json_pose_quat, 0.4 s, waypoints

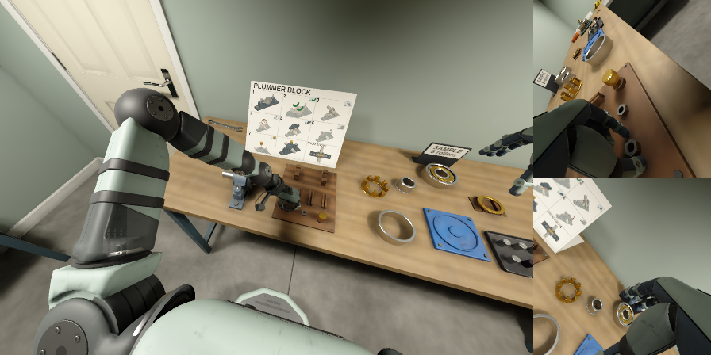R 449 -356 343, 0 0 -100, 100 0 0, 81, tips 13 -10 103, 18 89 104, 3 90 105, -11 90 102. L 448 18 22, -1 -1 -100, -21 98 -1, 17, tips 12 -19 104, 13 -59 105, 5 -37 63, -8 -34 55. Base. Head 14 52. Camera 128 17 597, 60 15 -79, 25 -97 0
{"right": {"position": [0.449, -0.356, 0.343], "rotation": [0.001, -0.707, -0.707, 0.000], "gripper": 0.081, "thumb": [0.013, -0.010, 0.103], "index": [0.018, 0.089, 0.104], "middle": [0.003, 0.090, 0.105], "ring": [-0.011, 0.090, 0.102]}, "left": {"position": [0.448, 0.018, 0.022], "rotation": [0.007, 0.106, -0.994, 0.006], "gripper": 0.017, "thumb": [0.012, -0.019, 0.104], "index": [0.013, -0.059, 0.105], "middle": [0.005, -0.037, 0.063], "ring": [-0.008, -0.034, 0.055]}, "base": [0.000, 0.000, 0.000], "head": [0.248, 0.902]}

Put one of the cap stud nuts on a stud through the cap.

{"right": {"position": [0.448, -0.357, 0.343]}, "left": {"position": [0.448, 0.018, 0.021], "rotation": [0.007, 0.107, -0.994, 0.005], "gripper": 0.012, "thumb": [0.013, -0.024, 0.104], "index": [0.013, -0.055, 0.105], "middle": [0.005, -0.037, 0.062], "ring": [-0.008, -0.033, 0.055]}}
